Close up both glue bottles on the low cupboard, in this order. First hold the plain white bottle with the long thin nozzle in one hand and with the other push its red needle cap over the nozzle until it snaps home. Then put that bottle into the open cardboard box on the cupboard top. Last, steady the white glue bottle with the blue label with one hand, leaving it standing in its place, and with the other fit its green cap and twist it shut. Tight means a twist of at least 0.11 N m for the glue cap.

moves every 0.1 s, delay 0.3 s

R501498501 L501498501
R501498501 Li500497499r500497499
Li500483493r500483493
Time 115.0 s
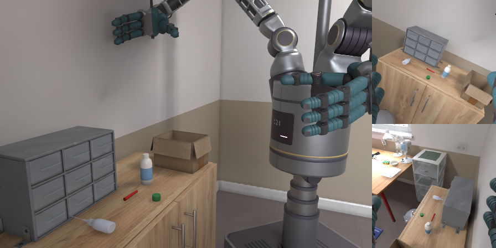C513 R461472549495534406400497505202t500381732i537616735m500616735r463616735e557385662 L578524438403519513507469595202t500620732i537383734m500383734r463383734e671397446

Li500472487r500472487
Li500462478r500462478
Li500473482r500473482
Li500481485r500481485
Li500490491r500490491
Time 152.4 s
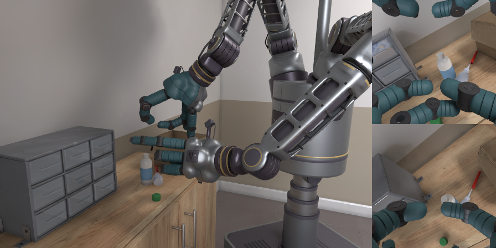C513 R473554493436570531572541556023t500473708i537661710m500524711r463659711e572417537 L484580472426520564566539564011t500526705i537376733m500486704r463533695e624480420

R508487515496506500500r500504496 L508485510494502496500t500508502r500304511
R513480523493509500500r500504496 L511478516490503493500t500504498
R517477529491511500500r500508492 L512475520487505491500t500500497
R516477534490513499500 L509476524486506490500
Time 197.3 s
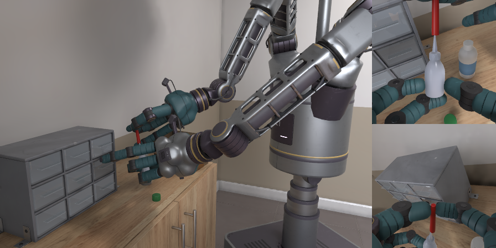C513 R456556483410534474491544589004t500481708i537630730m500513710r463630730e587429524 L466586468428544553566521572030t500532708i537370729m500473710r463513719e613474424

R501502500
R502503500
R502503500
R502503499
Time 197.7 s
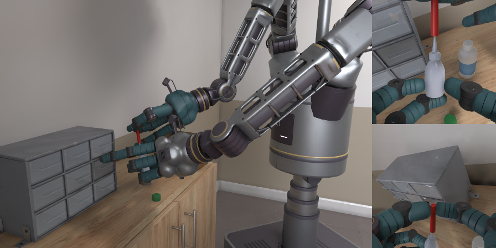C513 R456556482410534474491544589004t500481708i537630730m500513710r463630730e588429524 L466586468428544553566521572030t500532708i537370729m500473710r463513719e613474424

R502503499
R502502499
R501499500
hold
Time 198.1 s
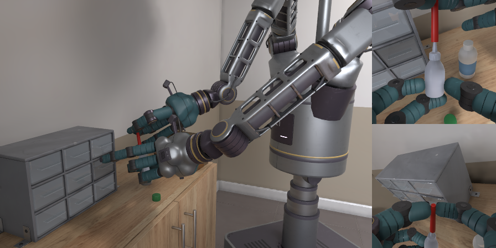C513 R457558481410534474491544589004t500481708i537630730m500513710r463630730e588431523 L466586468428544553566521572030t500532708i537370729m500473710r463513719e613474424

hold
hold
R501499501
R501500501
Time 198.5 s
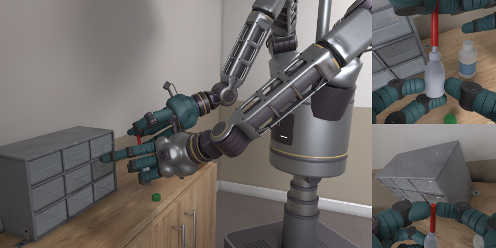C513 R457559481410534474491544589004t500481708i537630730m500513710r463630730e588431522 L466586468428544553566521572030t500532708i537370729m500473710r463513719e613474424

R501500501
R501500500
hold
hold
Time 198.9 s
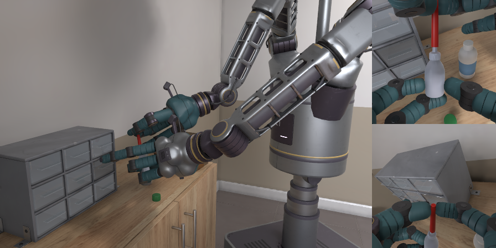C513 R457559481410534474491544589004t500481708i537630730m500513710r463630730e588432522 L466586468428544553566521572030t500532708i537370729m500473710r463513719e613474424

hold
hold
hold
R501498502
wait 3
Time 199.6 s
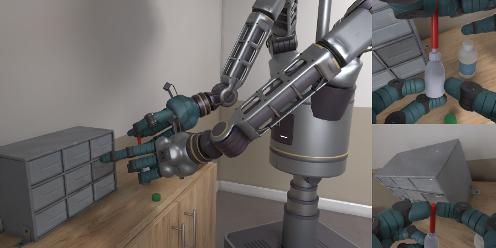C513 R457560480410534474491544589004t500481708i537630730m500513710r463630730e588432522 L466586468428544553566521572030t500532708i537370729m500473710r463513719e613474424

R501499501
R501500500
R501501500
hold
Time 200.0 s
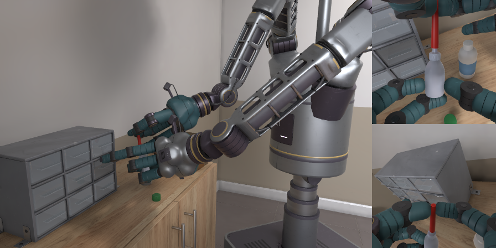C513 R457560480410534474491544589004t500481708i537630730m500513710r463630730e588432522 L466586468428544553566521572030t500532708i537370729m500473710r463513719e613474424

R501500501 Lr500501499
hold
hold
Lr500501499
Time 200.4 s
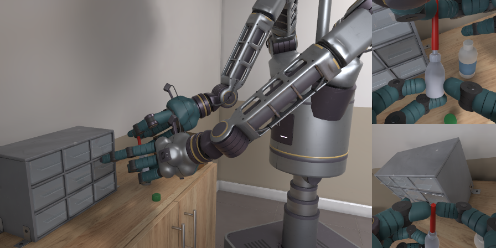C513 R457560480410534474491544589004t500481708i537630730m500513710r463630730e588433522 L466586467428544553566521572029t500531708i537370729m500474710r463513719e613474424

hold
R501499501 Lr500501499
R501500501 Lr500501499
hold
R501500501
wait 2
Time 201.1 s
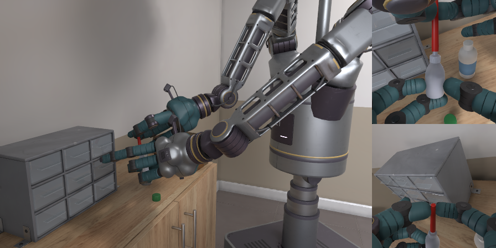C513 R457561480410534474491544589004t500481708i537630730m500513710r463630730e588433522 L466586468428544553566521572028t500531707i537370729m500474710r463514718e613474424

hold
Rt500502499m500498499
Rt500500501m500499500
Rt500499500m500501500
Rt500498500m500502500
Rt500497499m500502499
